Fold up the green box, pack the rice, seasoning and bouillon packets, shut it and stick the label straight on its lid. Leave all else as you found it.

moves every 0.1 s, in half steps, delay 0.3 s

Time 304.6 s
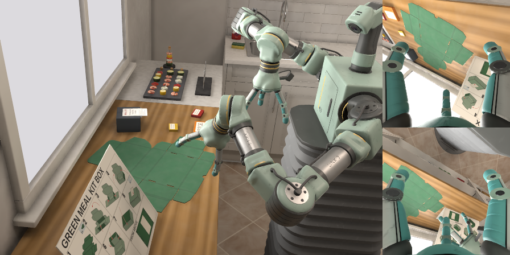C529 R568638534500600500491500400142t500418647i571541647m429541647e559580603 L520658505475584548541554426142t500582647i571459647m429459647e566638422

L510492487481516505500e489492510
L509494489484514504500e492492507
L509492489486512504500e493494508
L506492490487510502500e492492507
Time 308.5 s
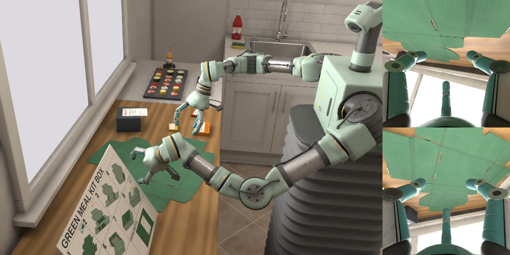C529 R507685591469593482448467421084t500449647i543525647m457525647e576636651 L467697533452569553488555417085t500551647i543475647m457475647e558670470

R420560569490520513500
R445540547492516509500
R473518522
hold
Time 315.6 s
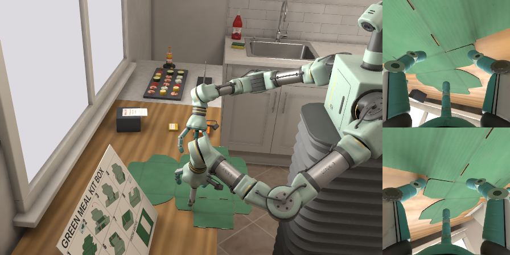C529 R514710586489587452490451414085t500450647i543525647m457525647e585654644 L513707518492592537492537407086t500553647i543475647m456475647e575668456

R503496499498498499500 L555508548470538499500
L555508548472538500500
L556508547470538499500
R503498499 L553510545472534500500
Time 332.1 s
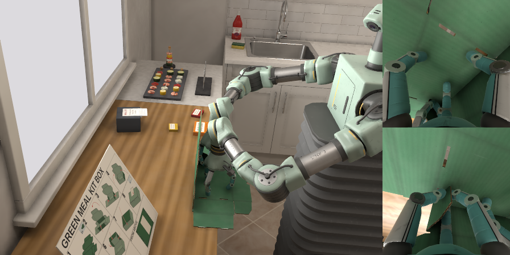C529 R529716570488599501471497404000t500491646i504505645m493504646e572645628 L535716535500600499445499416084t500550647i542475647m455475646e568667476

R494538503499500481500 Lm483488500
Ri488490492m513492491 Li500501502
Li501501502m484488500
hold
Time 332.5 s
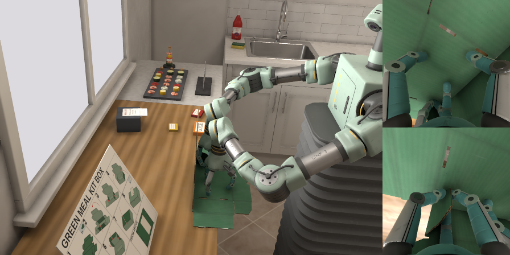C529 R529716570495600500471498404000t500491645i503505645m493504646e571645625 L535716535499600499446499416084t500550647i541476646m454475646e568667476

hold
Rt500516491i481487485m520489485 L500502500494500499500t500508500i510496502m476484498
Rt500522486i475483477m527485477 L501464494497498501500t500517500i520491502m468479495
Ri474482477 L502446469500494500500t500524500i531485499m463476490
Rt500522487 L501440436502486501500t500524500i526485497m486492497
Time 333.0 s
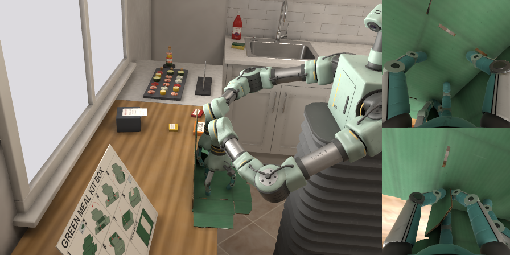C529 R529716570496600499471498404000t500491645i504505645m493504646e571645625 L535716535499600499446499416085t500550647i542475646m454475646e568667476

L504458403501480498500t500514500i513491498m501502503
L504472386501476498500t500506500i502497499m509506506e521478397
L499482379501476498500t500504499m508505504e532486398
L494486379501480498500t500502499i498501500e538488404
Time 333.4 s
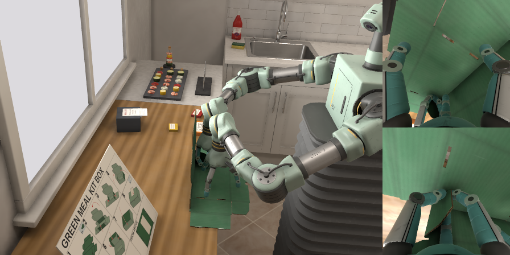C529 R528716570497600499471498404000t500492645i503505645m494503645e571645625 L535708529499600499450499413142t500578647i572459646m419452641e566662469

L482486380501492498500e536486415
L469486382500506500500e532486429
L460488386498514499500e530490441
L452490391498518499500
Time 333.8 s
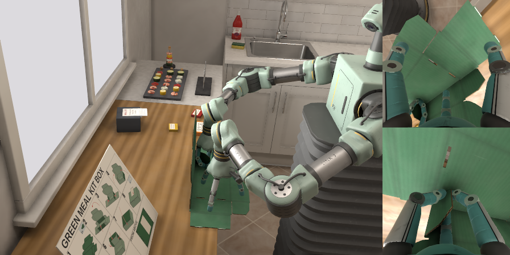C529 R528716570497600499471498404000t500492645i503505645m494503645e571645625 L535704508500600500462500408142t500583646i571459646m429458646e571659452

L429496419
L408510455
L416534502
L442552531
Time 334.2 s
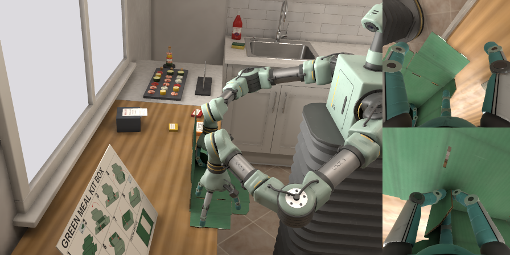C529 R528716570496600499471498404000t500492645i503505645m494503645e571645625 L528702488500600500455500411142t500582646i571459646m429459646e576657440

L482548543
R504536505 L511530537
L541512521
L564506510499498502500e531518467
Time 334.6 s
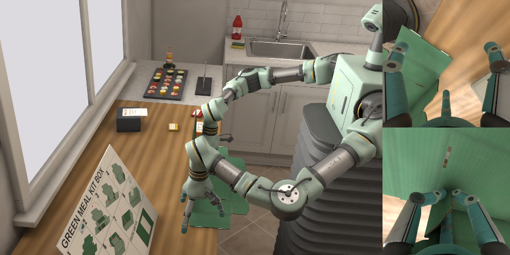C529 R528716570497600499471498404000t500492645i503505645m494503645e571645625 L515708487501600500454501411142t500582646i571459646m429459646e572658447

L577504508500494500500
L580504514500490500500
L575502526501486498500m501500501
L570502539501486498500m502500501
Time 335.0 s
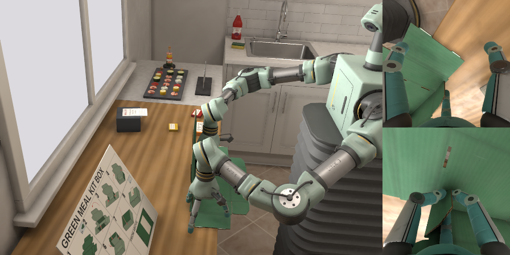C529 R528716570497600499471498404000t500492645i503505645m494503645e571645625 L523711491499600500454500411142t500582646i571459646m428459646e575661447

L558500555501486498500
L545500566500488500500m502500501
L529500577500488500500m502500501
L513500581499488497500e470506555
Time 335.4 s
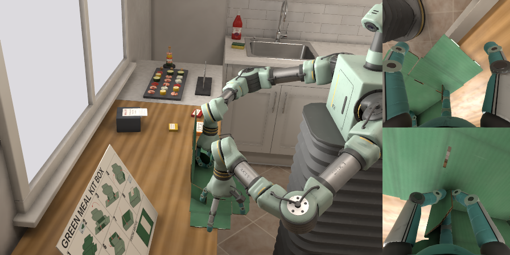C529 R528716570496600499471498404000t500492645i503505645m494503645e571645625 L536711495499600500462500408142t500582646i571459646m428459646e579663441

L494500582499486497500m501499500e466506566
L477498579501486498500
L459498571500486500500m499498499
L448498558500488500500
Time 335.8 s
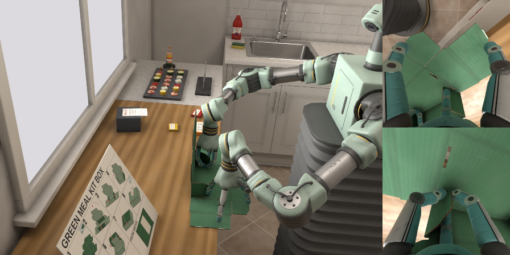C529 R528716570497600499471498404000t500492645i503505645m494503645e571645625 L541711507500600500469500405142t500582646i571459646m430460648e576663446

L458498536500492500500
L484498516m497498498
L533494503502508501500
L576488500500518500500
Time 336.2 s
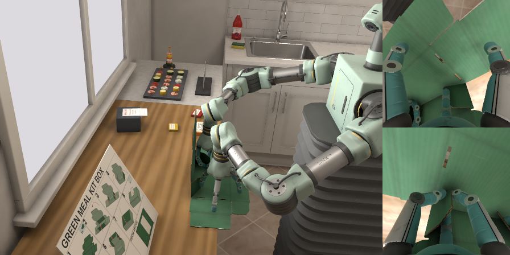C529 R528716570497600499471498404000t500492645i503505645m494503645e571645625 L535711519500600500477500403142t500582646i571459646m431460647e570663458

L605488510500524500500m497499499e513504470
L610488530500522500500m498500500e506504490
L609494547500520500500m500501500e499508513
L605496559500518500500m501501501e490504533
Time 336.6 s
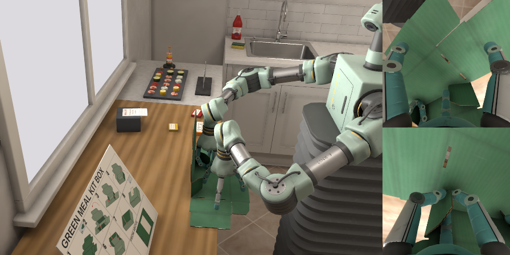C529 R528716570497600499471498404000t500492645i503505645m494503645e571645625 L542710520500600500472500404142t500582646i571459646m429458646e570662458

L600500570499518502500e486508552
L595506576500514507500
L592508581500514512500
L589514582500512516500
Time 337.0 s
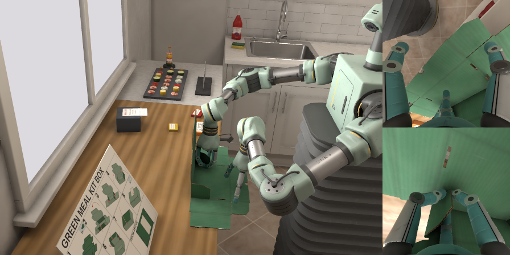C529 R528716570496600499471498404000t500492645i503505645m494503645e571645625 L561709528499600500461500408142t500582646i571459646m428459646e570663459

L585528580499512518500e500526599
L577546570500512521500
L549560547500508521500m501500500
L519568523501504519500
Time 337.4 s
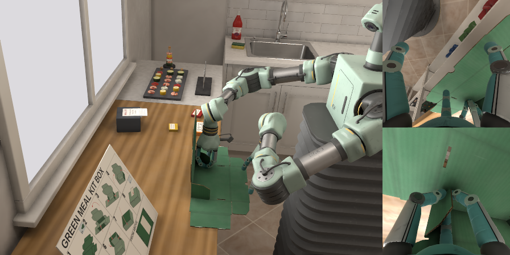C529 R528716570497600499471498404000t500492645i503505645m494503645e571645625 L577710541491600500453496412142t500582646i571459646m428459647e567665472

L497570505501502514500e557570494
L491568499502502513500
L492548498501500510500
hold
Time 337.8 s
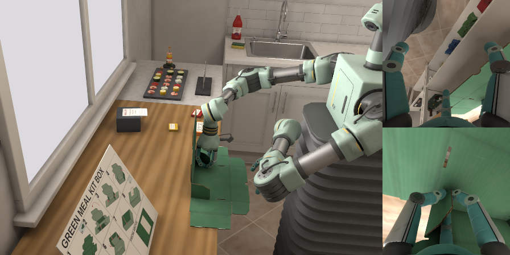C529 R528716570497600499471498404000t500492645i503505645m494503645e571645625 L585721549479598501450490414142t500582646i571459646m429459647e572673484

hold
hold
hold
hold
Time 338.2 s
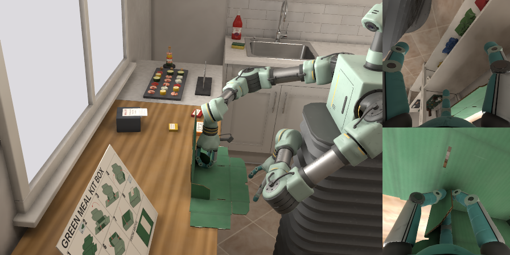C529 R528716570497600499471498404000t500492645i503505645m494503645e571645625 L584728549474596501451488414142t500582646i571459646m429459647e580682482

L496500502
L494502503
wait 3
L476502502502492501500
L455502502505484503500
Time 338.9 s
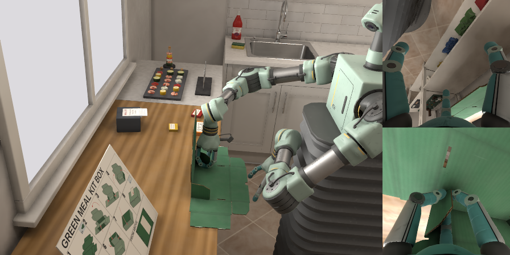C529 R528716570497600499471498404000t500492645i503505645m494503645e571645625 L583729549474596501451488414142t500582646i571459646m429459647e580682482

L453488501505484503500
L468470500504490500500
L479450497500496496500
L480438495500496488500m494502498
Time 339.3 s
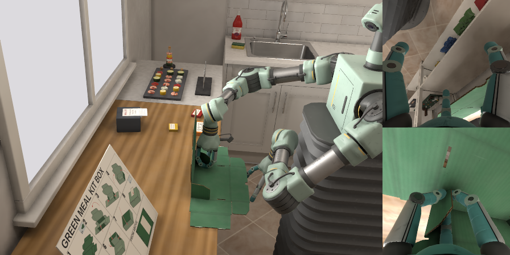C529 R528716570497600499471498404000t500492645i503505645m494503645e571645625 L579729550473596501456489411142t500582646i571459646m430459647e580682482

L475430492499496481500m492501498e452442495
Rm527484477 L468428491501496475500m489504497e452438491
L461430484500494472500m489504497e457440482
L455436478501490470500m491503497
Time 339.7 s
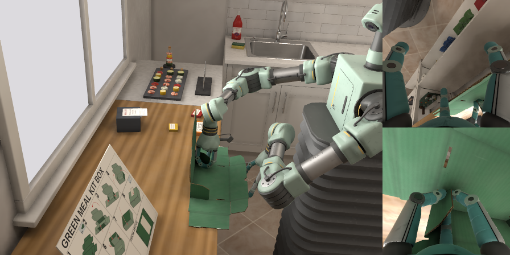C529 R527716570497600499471498404000t500492645i503505645m494504645e571645625 L577721549476597501456491410142t500582646i571459646m436456648e575677481

L446448473501486475500m491504497
L441460470500486479500m492505498
L434478471501488487500m492505498
L432494474m494504499
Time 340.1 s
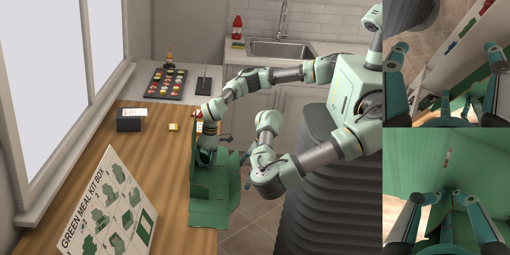C529 R527716570497600499471498404000t500492645i503505645m494504645e571645625 L571710547492600500458497409142t500582646i571459646m431457646e567667479

L429512475e511514481
L435522476e517524487
L454522480m493505498
hold
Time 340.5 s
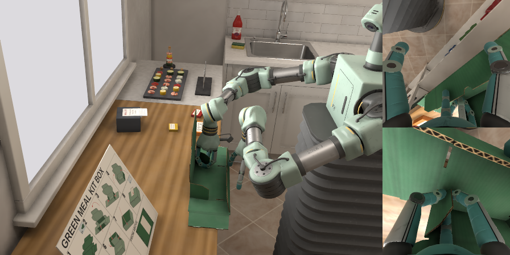C529 R527716570497600499470498404000t500492645i503505645m494504645e571645625 L561707543500600501462501408142t500582646i571459646m429458646e565661474

Lm493507499
L493504489496496500500
L511492462496502500500m493509499
L532480429496506500500m493510499
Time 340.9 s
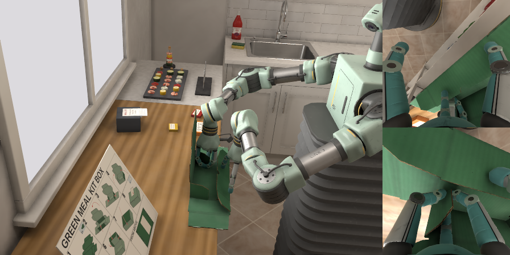C529 R527716570497600499470498404000t500492645i503505645m494504645e571645625 L555709541500600502461502408142t500583646i571459646m430455646e567665472

L547480400496510500500m495510500
L552488387497512498500e532488389
L547502379m499506500e552502387
L541512378m500505500
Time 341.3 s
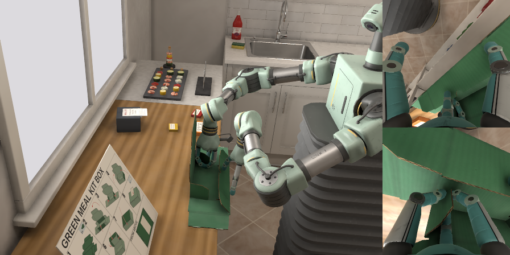C529 R527716570497600498471498404000t500492645i503505645m494504645e571645625 L558707534499600501458501409142t500582646i571459646m424461645e568663467

L530518376m501503501
L519520377m503497501
L508518375m505494501e590500393
L500516382m505492500e589498406
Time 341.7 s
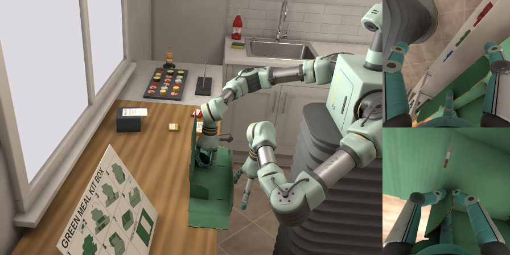C529 R527716570497600499470498405000t500492645i503505645m494504645e571645625 L566707513499600500454500411142t500582646i571459646m423468645e575663448

L497510417
Lm501497500
L498500492
hold
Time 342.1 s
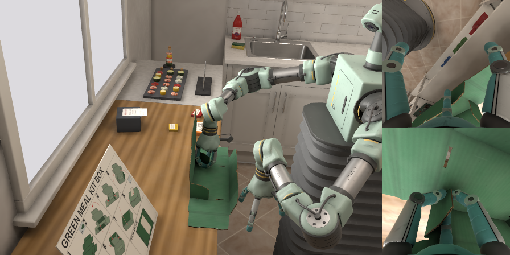C529 R527716570497600499470498405000t500492645i503505645m494504645e571645625 L567710491500600500454500411142t500582646i571459646m428461646e590663429

hold
L469502498500502500500
L440502495500504500500
L419494504500504500500
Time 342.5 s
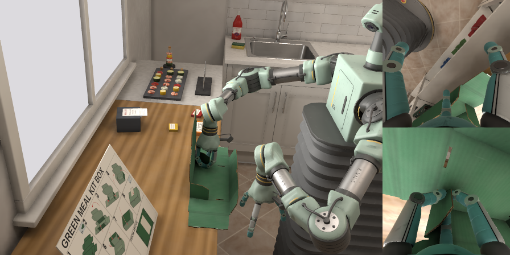C529 R527716570497600499470498404000t500492645i503505645m494504645e571645625 L567711488500600500454500411142t500582646i571459646m429459646e594662425

L419482520
L426476543
L438476559
L460482576e444502564
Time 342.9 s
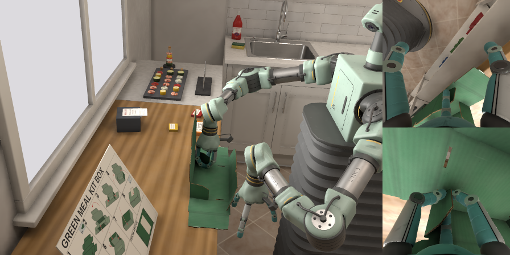C529 R527716570497600499470498405000t500492645i503505645m494504645e571645625 L558711488500600500452500412142t500582646i571459646m430459647e592662427

L481488584m498499499
L507500587
L526508582m497498498
L549516570
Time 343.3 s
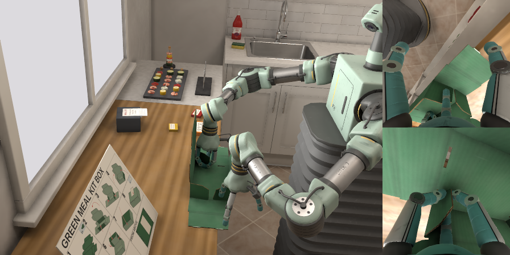C529 R527716570497600499470498404000t500492645i503505645m494504645e571645625 L548707498500600500452500412142t500582646i571459646m431460647e581660436

L560520556m498498499
L553516533m498498499e507522516
L535512516m499498500e509518505
Lm500498500
